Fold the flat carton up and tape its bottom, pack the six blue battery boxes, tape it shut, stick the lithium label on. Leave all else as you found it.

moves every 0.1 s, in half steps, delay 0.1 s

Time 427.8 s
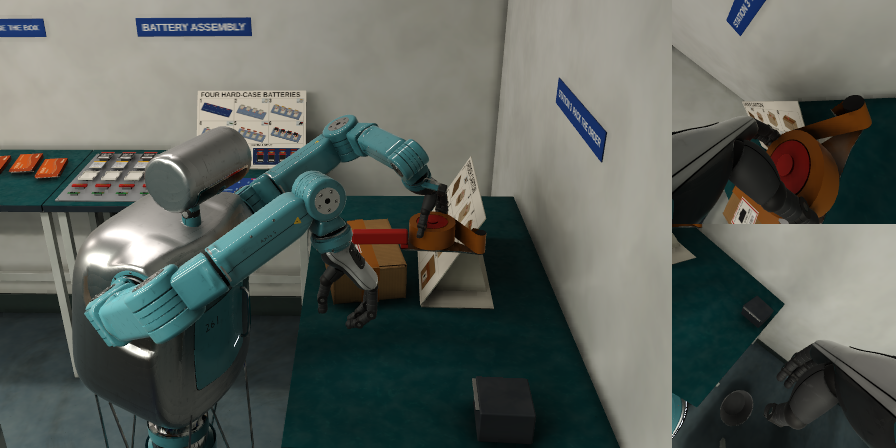C527 R497673502464593507591537483035t515522624i521572625m504572625e432650479 L558697630500600501443500418096t515512623i521393623m504396625e510658674

B506491480
hold
Li500526505m500514501
R501498503499500502500
hold
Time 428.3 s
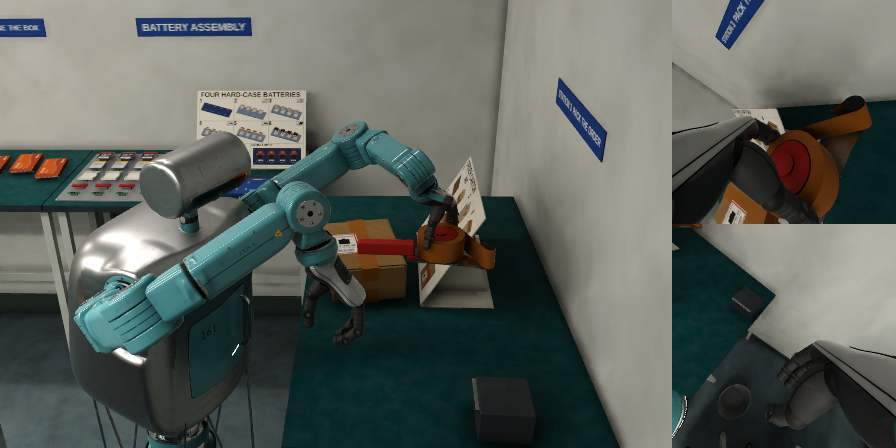C527 R494672497464593508591537480035t515522624i521572625m504572625e428650475 L559697623500600500440500420096t515512623i522393623m504396625e513658667

hold
R498500499
hold
hold
hold
L521530478e507492475
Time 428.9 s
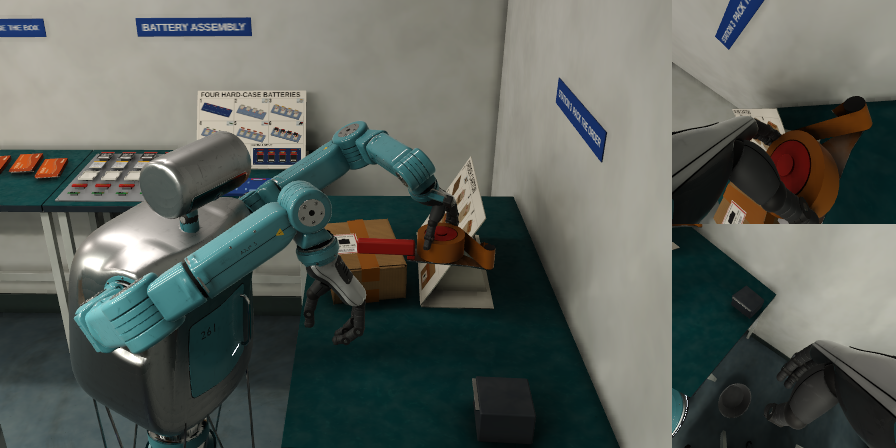C527 R494672497463593508591538480035t515522624i521572625m504572625e428650475 L559697623500600500440500420096t515512623i522393623m504396625e513658667

L542564456e520500452
L551580445e529514440
L551580445e532528439
L550578446e530534437
L552578447e529536430
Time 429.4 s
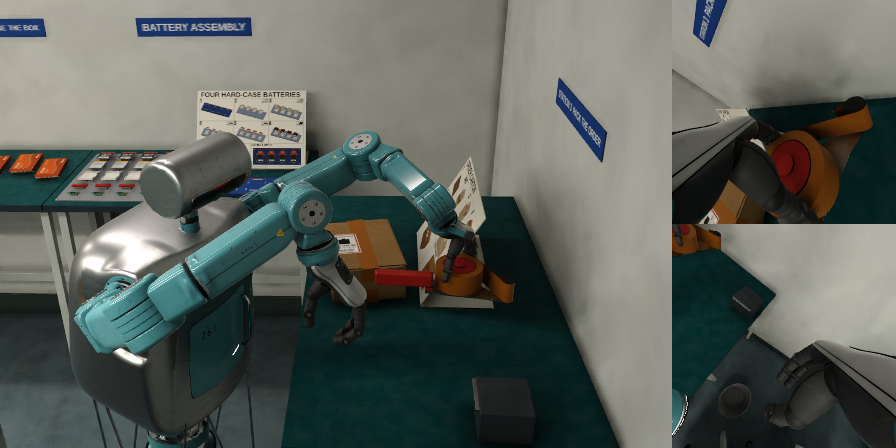C527 R494672497463593508591537480035t515522624i521572625m504572625e428650475 L572717610499600501440500420096t514512623i522393623m504396625e520663652

L553578445e527542429
L551580445t502463504
L551582445
L550578446
L537576459
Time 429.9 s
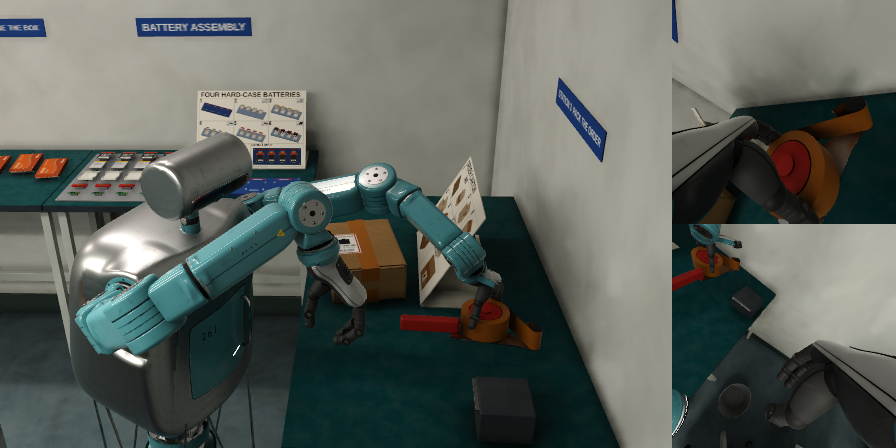C527 R494672497463593508591537480035t515522624i521572625m504572625e429650475 L585738595499600501440500420096t515513623i522394624m504396625e525676631

L525574473
L514566486
L506554496
L500540500499500497500
L500530500
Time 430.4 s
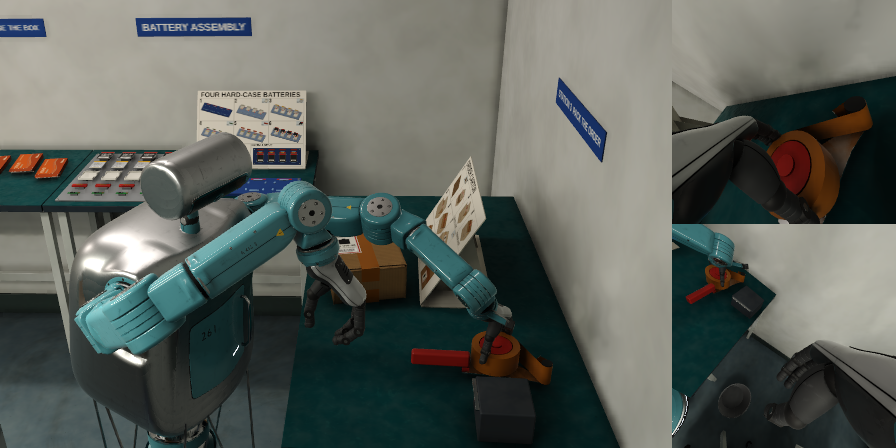C527 R494672497463593508591537480035t515522624i521572625m504572625e429650475 L589755592500600500440500420096t515513623i522394624m504396625e526688624

L500516500
hold
hold
L498502499t502473505i499518504m500510501
Lt501491503i499506502m500503501
L498500499t500501500i500499500m500499500
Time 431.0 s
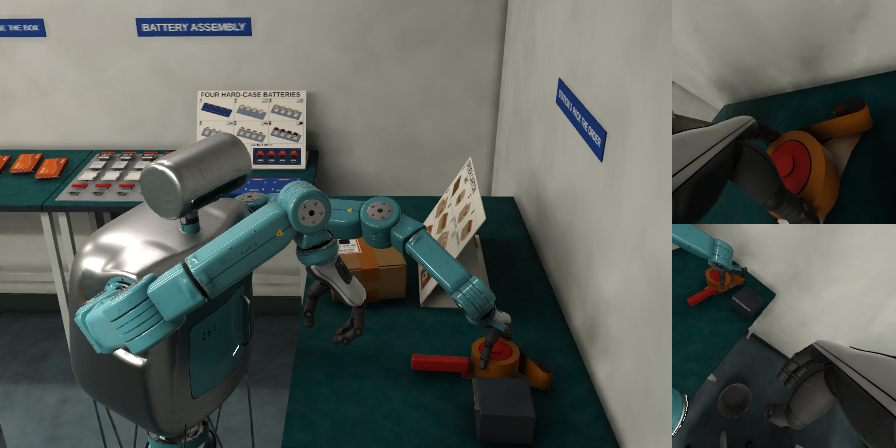C527 R494672497463593508591537480035t515522624i521572625m504572625e429650475 L589757592500600500440500420096t515514622i522393624m504396626e526689624

Li500499499m500499500
Lt500501500i500499499m500498500
Lt500501500i500499499m500498499
Lt500504498i500495497m500495497
Lt500510494i500488491m500489492
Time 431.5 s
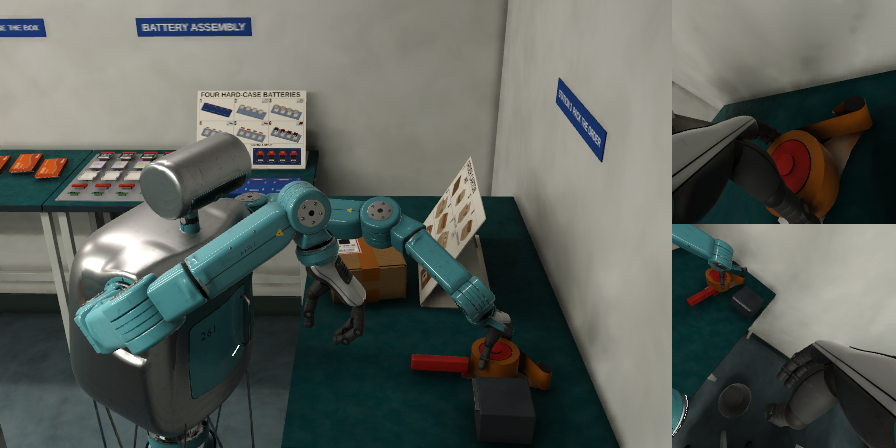C527 R494672497463593508591537480035t515522624i521572625m504572625e429650475 L589757592500600500440500420096t515516622i522389621m504392624e526689624

Lt502511493i499487490m500488492
Lt500507495i499492494m500491495
Li499498500
Li500503503m500499500
hold
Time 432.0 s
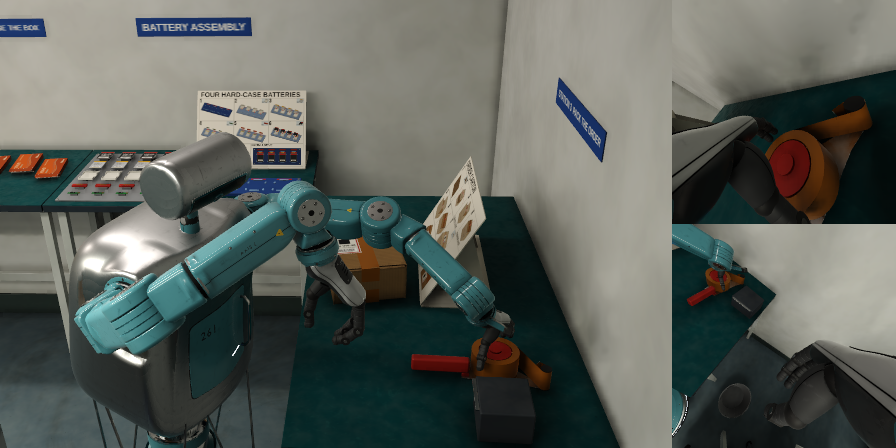C527 R494672497463593508591537480035t515522624i521572625m504572625e429650475 L589757592500600500440500420096t516526615i521378614m504380617e526689623

hold
Lt500499500
L500498500
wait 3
L500498500
L500494500e497488497
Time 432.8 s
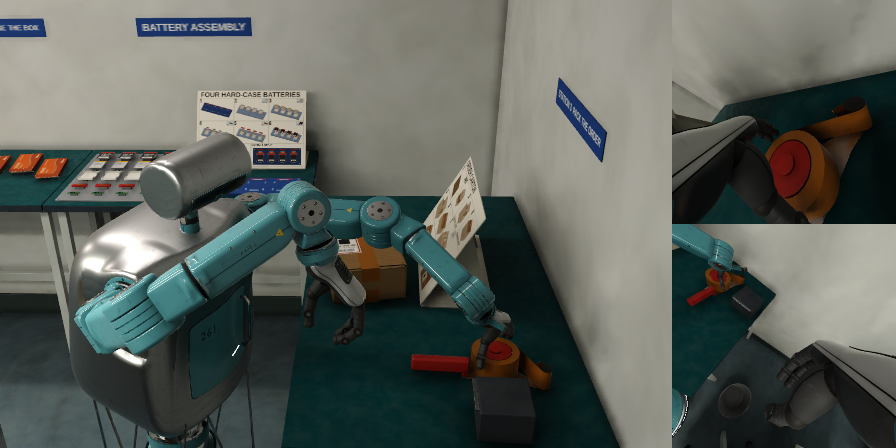C527 R494672497463593508591537480035t515522624i521572625m504572625e429650475 L589757592500600500440500420096t515525615i521381616m504380617e526689624

L500476500e497480501
L500454500
L499434502
L500422500
L500442500
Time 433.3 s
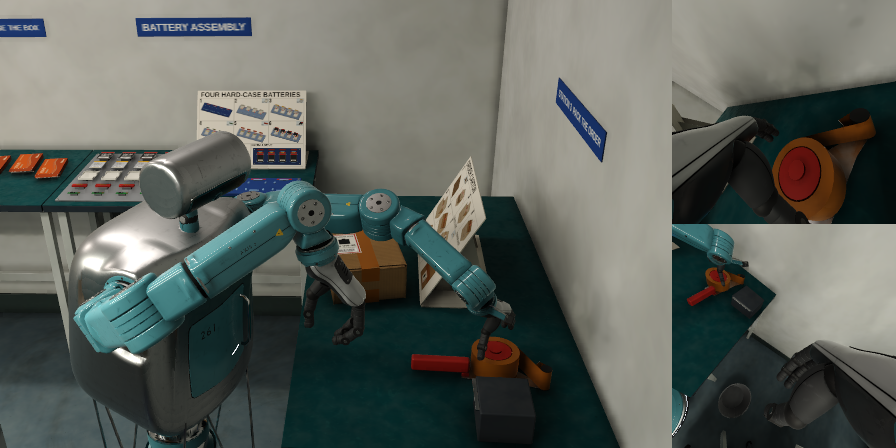C527 R494672497463593508590538480035t515522624i521572625m504572625e428650475 L589746592500600500440500420096t515525615i521381616m504380617e525681625

L500472500
L500492500
hold
hold
hold
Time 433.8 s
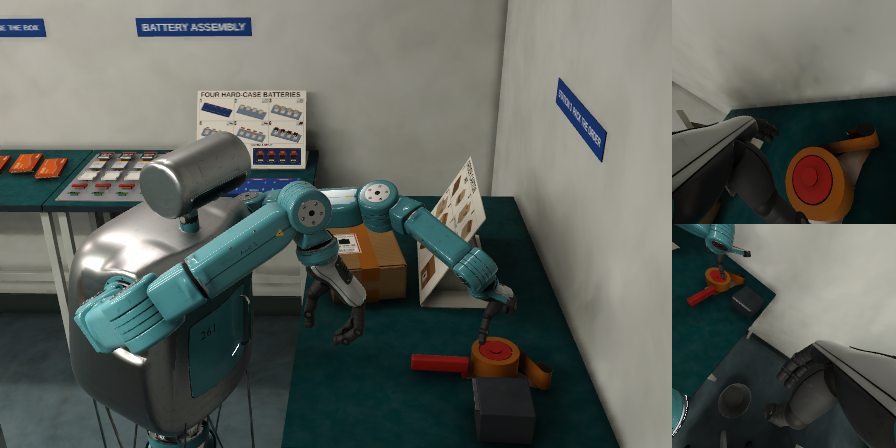C527 R494672497463593508591538480035t515522624i521572625m504572625e428650475 L589740592500600500440500420096t515525615i521381616m504380617e525679626

hold
hold
hold
hold
hold
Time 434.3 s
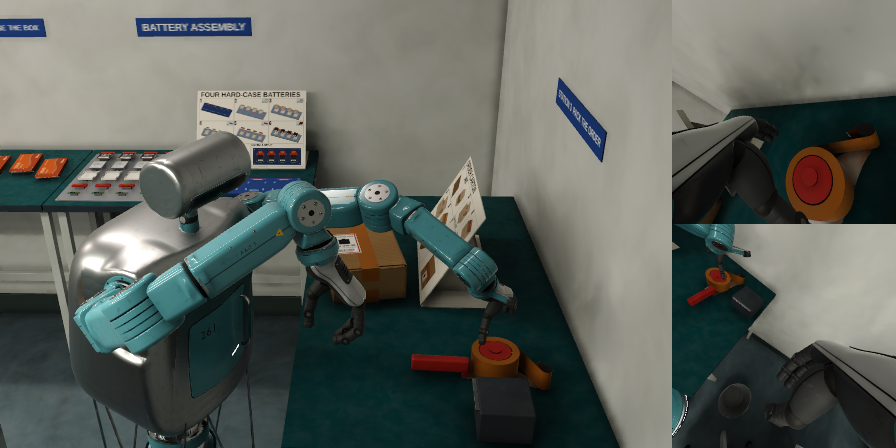C527 R494672497463593508591537480035t515522624i521572625m504572625e428650475 L589740592500600500440500420096t515525615i521381616m504380617e525679626

hold
hold
hold
hold
hold
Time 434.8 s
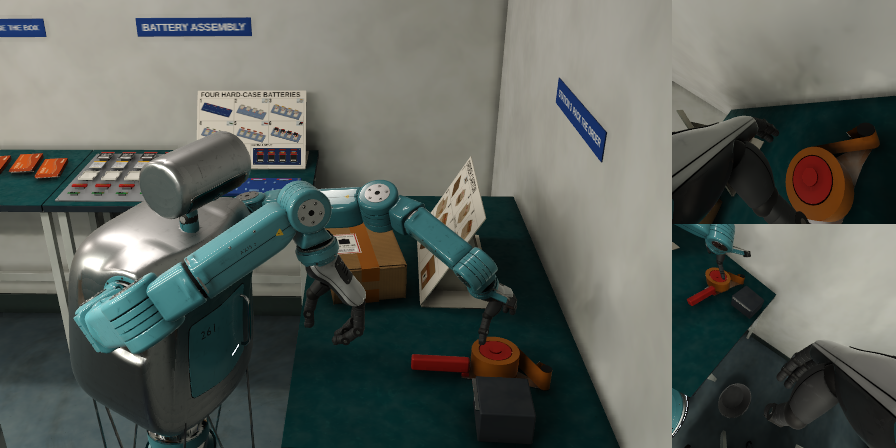C527 R494672497463593508591537480035t515522624i521572625m504572625e428650475 L589740592500600500440500420096t515525615i521381616m504380617e525679626

done
